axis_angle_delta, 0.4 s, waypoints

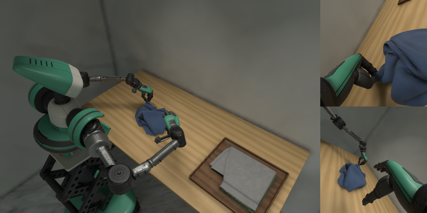R 396 -383 1004, 33 47 -82, 47 67 57, 96, tips 15 -12 123, 21 106 124, 4 106 125, -13 107 122, -28 104 102. L 599 -38 863, 0 0 -100, -75 66 0, 0, tips 16 -34 123, 21 -48 125, 5 -47 126, -12 -47 122, -28 -48 109. Base. Camera -256 -960 1930, 54 51 -67, 65 -76 -5

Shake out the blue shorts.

right position: 0.0 0.0 0.0
left position: 0.4 0.8 1.3; rotation: 0.01 0.01 1.00 1.0; thumb: 0.4 -3.4 -1.6; index: -0.3 2.0 -1.0; middle: 0.0 1.1 -0.6; ring: 0.0 -0.1 0.0; little: 0.0 -0.1 0.0
base: 0.0 0.0 0.0
